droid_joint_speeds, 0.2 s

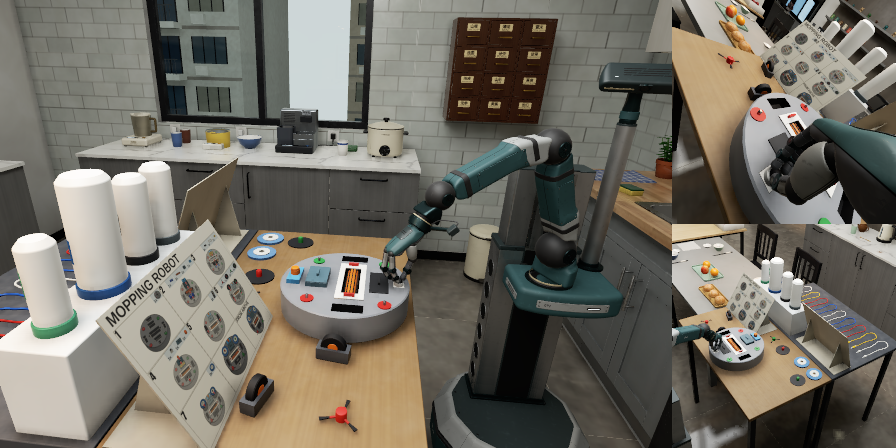R joints 64 12 102 30 3, 317 -489 961, 1 3 -100, 41 -91 -2, 5, tips 15 35 122, 23 52 124, 6 57 124. Torso joints 473. Base. Camera 1301 -566 1495, -92 -9 -37, -10 99 2

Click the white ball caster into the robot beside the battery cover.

[0.00, -0.04, -0.03, 0.06, 0.00, 0.93, -0.004, -0.016, -0.001, 0.002, 0.009, -0.002, -0.001, 0.010, -0.004, 0.001, 0.000, 0.000, 0.00]
